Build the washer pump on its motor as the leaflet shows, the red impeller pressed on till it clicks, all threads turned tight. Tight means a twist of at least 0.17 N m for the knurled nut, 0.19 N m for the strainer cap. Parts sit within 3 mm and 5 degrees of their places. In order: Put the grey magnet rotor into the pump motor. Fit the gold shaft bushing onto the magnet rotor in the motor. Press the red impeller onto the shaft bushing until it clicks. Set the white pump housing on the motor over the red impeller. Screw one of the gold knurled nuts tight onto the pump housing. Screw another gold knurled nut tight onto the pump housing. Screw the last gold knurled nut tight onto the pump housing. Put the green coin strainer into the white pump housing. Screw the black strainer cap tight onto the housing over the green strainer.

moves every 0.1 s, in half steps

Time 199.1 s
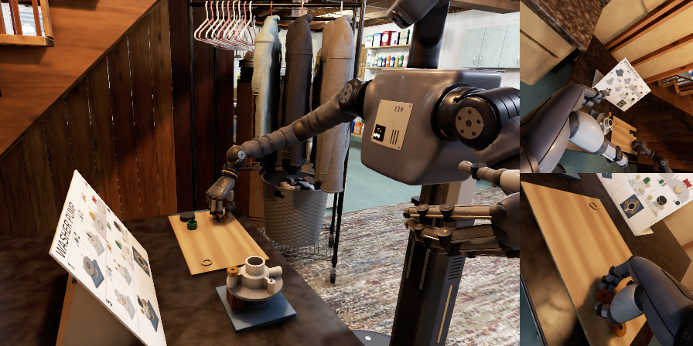C517 R471622517501600500449500414019t515526624i523560625m506561625r490541566l479539559e542556586 L559535351450511586576459550096t515512623i521394624m504394625r487393622l472396602e639578364

Rt501512498i499498499m500494499r500500497l501500497
R500494500t500510498i500497499m500495499
R500478500t500510498i500496499m499495498r500500497l501501497
R501456498m499494497r500500497l501500497
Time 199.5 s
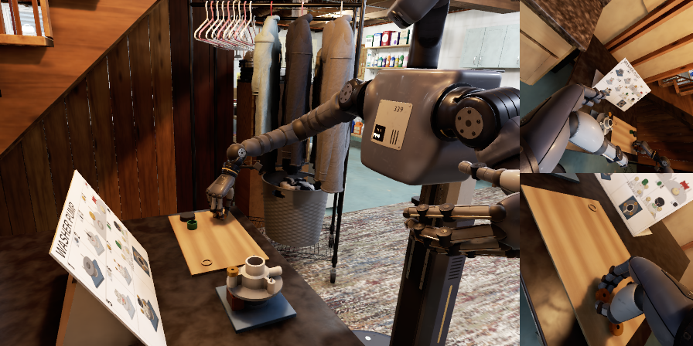C517 R471620517501600500448500414017t516528624i524560625m506561626r490541563l479539556e542555587 L559535351450511586576459550096t515512623i521394624m504394625r487393622l472396602e639578364

R503434490500498500500m499493497l500500498
R509420477500494500500t500510497r500500497l500500498
R516420454500492500500l500500498
R522430434500490500500t500511497r500501497l500501498
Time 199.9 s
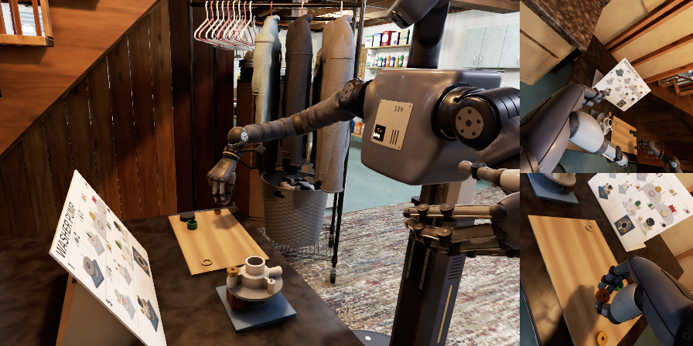C517 R473604512500600500452500413017t515528624i524560625m506560625r490541559l479540554e540551588 L559535351450511586576459550096t515512623i521394624m504394625r487393622l472396602e639578364

R527446418500488500500i499496498l500501498
R530462409500488500500r500501498
R533474404500488500500m500493497l500501499
R534480402500488500500t500512497r499501499
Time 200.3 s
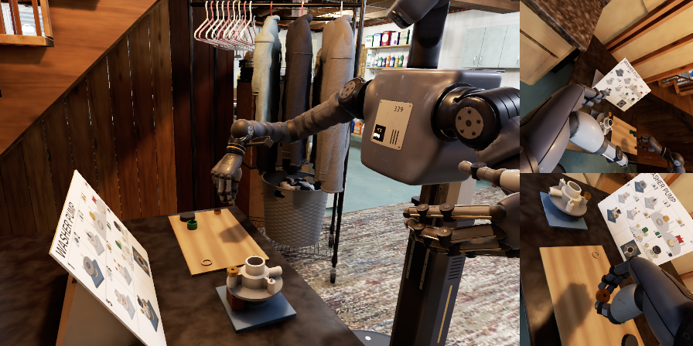C517 R481594490500600500461500408017t515528624i524560624m506560625r490542557l478541551e533556579 L559535351450511586576459550096t515512623i521394624m504394625r487393622l472396602e639578364

R534482402500486500500i499495499l500501499
R534482402500486500500r499501499
R534480402498486499500m500492497r500501499
R534480402498484499500t501513497
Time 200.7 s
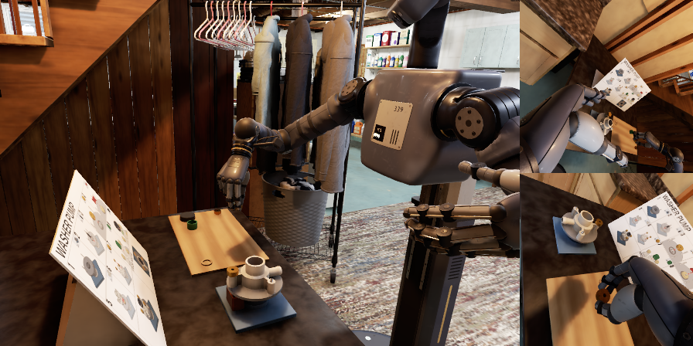C517 R488590468500600500471500404017t515528624i523560625m506560625r490543556l478542551e524564564 L559535351450511586576459550096t515512623i521394624m504394625r487393622l472396602e639578364

R534482402500484500500m500492496
R534482402500484500500
R534480402500484500500
R534480402499486502500
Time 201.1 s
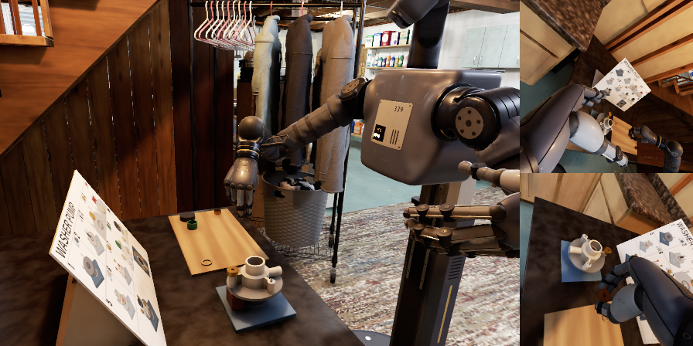C517 R496586446500600501483501401017t516528624i523560625m506560625r490543556l478542551e516567544 L559535351450511586576459550096t515512623i521394624m504394625r487393622l472396602e639578364

R534482402497486501500
R534482402498484499500
R533482404500486500500
R533486404500486500500
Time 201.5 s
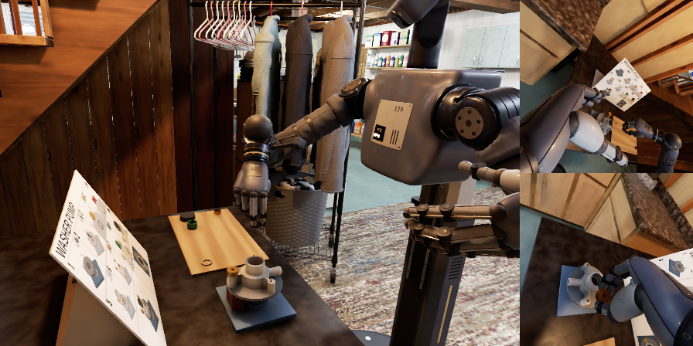C517 R503583424501600501494501400017t516528624i523560625m506560625r490543556l478542551e511566523 L559535351450511586576459550096t515512623i521394624m504394625r487393622l472396602e639578364

R534494402499486502500
R533510408497488501500
R526534427498488499500
R519552448500488500500
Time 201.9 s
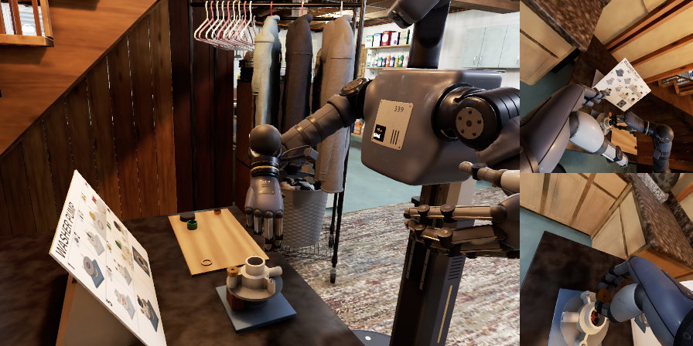C517 R509587406501600501504501400017t516528624i523560625m506560625r490543556l478542551e513564505 L560535350450511586576459550096t515512623i521394624m504394625r487393622l472396602e639578364

R509558473499490502500
R503554490497492501500
R500540500497492501500
R501528503500494500500t499514496
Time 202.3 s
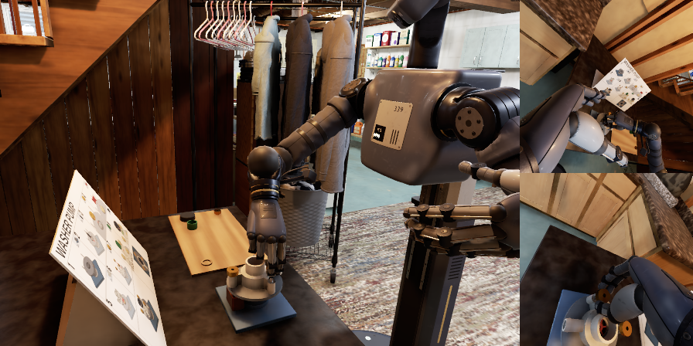C517 R510597403500600500511500401016t516528624i523560625m506560625r490543556l478542551e516568503 L559535351450511586576459550096t515512623i521394624m504394625r487393622l472396602e639578364

hold
R500502500
hold
hold
R500500500
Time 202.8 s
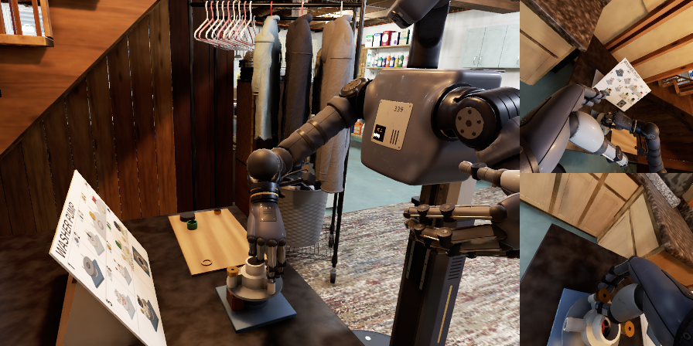C517 R510598403500600500511500401016t515528624i523559625m506560625r490543556l478542551e516568503 L559535351450511586576459550096t515512623i521394624m504394625r487393622l472396602e639578364

R499504497
R499506495
R499508497
R500508500
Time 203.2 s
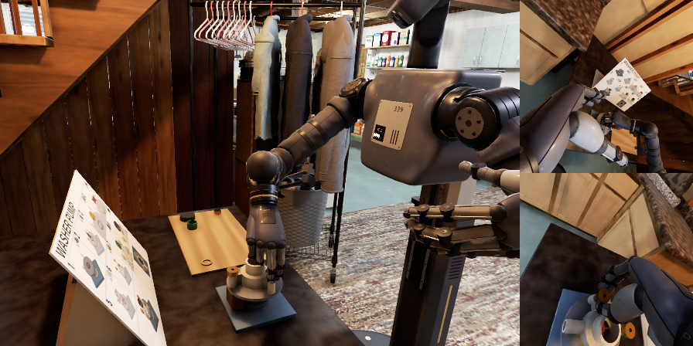C517 R510600403500600500511500401016t515528624i523559625m506560625r490543556l478542551e516568503 L559535350450511586576459550096t515512623i521394624m504394625r487393622l472396602e639578364

R499508502
R500506500t501513496
R500508500
R500506500
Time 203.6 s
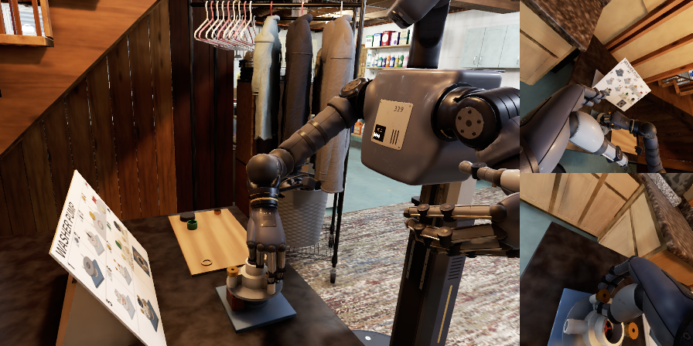C517 R510601403500600500511500401017t515528624i523559625m506560625r490543556l478542551e517569503 L560535351450511586576459550096t515512623i521394624m504394625r487393622l472396602e639578364

hold
hold
R497504501500522500500
R499504502500544500500
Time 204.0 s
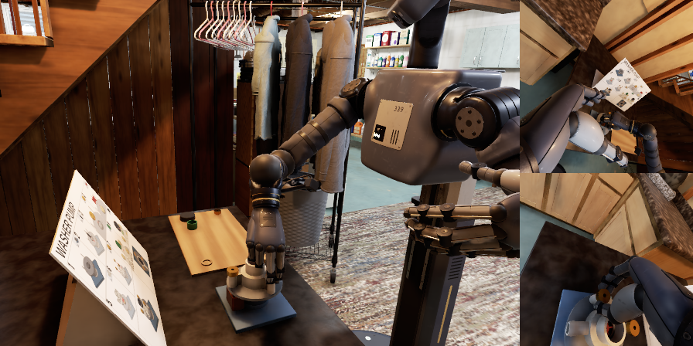C517 R510601403500600500500500400016t515528624i523559625m506560625r490543556l478542551e517570503 L560535351450511586576459550096t515512623i521394624m504394625r487393622l472396602e639578364

R499504502500554500500
R499504502500554500500
R499504502500554500500
R501504503500552500500
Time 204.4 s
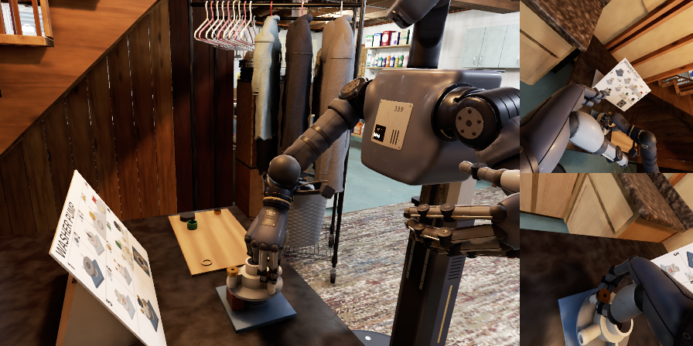C517 R510601403500600499466500406016t515528624i523559625m506560625r490543556l478542551e522574503 L560535351450511586576459550096t515512623i521394624m504394625r487393622l472396602e639578364

R501504503500532500500
R502504501502512501500
hold
Rt503513497i500497499m499491497
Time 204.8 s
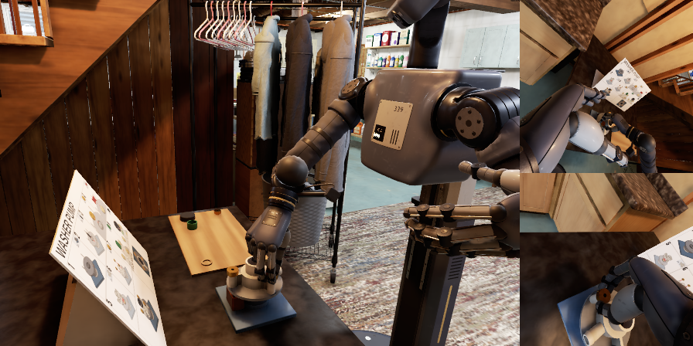C517 R510601403500600499452499412016t514528624i523559625m506561625r490543556l478542551e524576502 L559535351450511586576459550096t515512623i521394624m504394625r487393622l472396602e639578364

Rt502510498m499493497
R501504503t500503499i500499500m500498499
R502506504t499499500i500501500m501501500
R514506499501500498500t499498500i499502500m501502500
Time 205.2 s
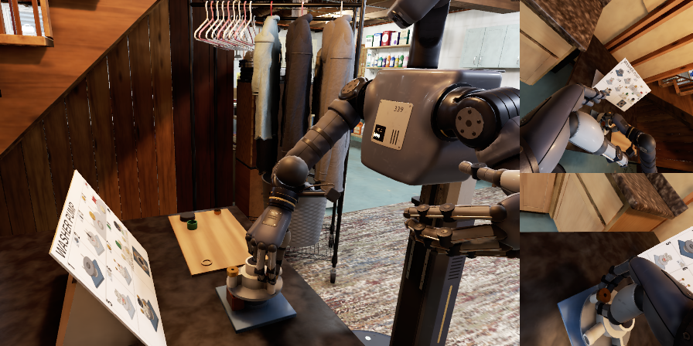C517 R510602403500600500452499412019t514527624i524561625m507563625r490543556l478542551e524576502 L559535351450511586576459550096t515512623i521394624m504394625r487393622l472396602e639578364

R525504494t500497500i499503500m500503500
R527502505t500495500i500504500m500503500
R521500519t501497500i500507500m500505499r500498504l500499504
R497500524i500506500r500499504l500499503
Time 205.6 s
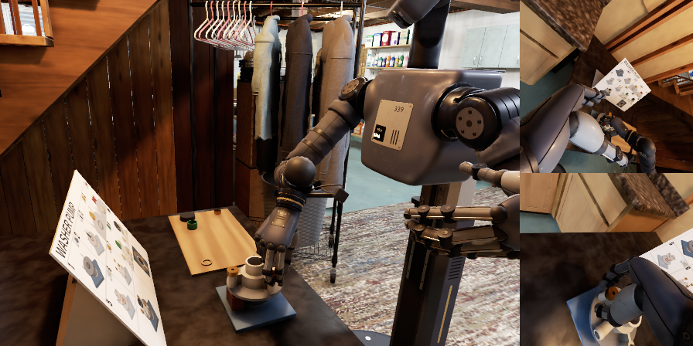C517 R515602404500600500452500412032t515524624i523566625m507575626r490542558l478541553e525578502 L560535350450511586576459550096t515512623i521394624m504394625r487393622l472396602e639578364

R478500522m499499498r500498507l501498505
R468500523i500502500m498494498l500499502
R465502521m498492498r500500504l500500502
R464502495m499492498r500500502l500500502
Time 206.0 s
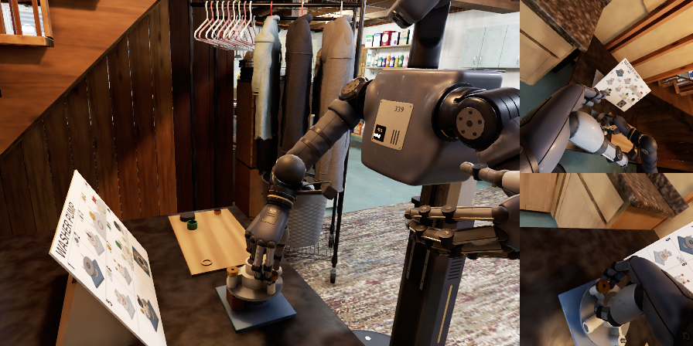C517 R508602407500600500453500412034t515523624i524575626m506570624r490541564l478540556e523577506 L560535350450511586576459550096t515512623i521394624m504394625r487393622l472396602e639578364

R466500466i499493500m500497500r500500502
R491498464i500496500m501500501
R517500480i500499500r500500501l501500502
R525500485r500500501e504498489
